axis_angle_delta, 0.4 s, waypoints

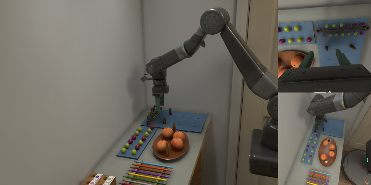R 625 -138 112, 0 0 -100, 5 -100 0, 69. Camera 183 1209 703, 36 -87 -34, -93 -37 -5

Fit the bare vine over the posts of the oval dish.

position: 3.9 -7.1 -3.0; rotation: 0.04 0.05 -1.00 1.4
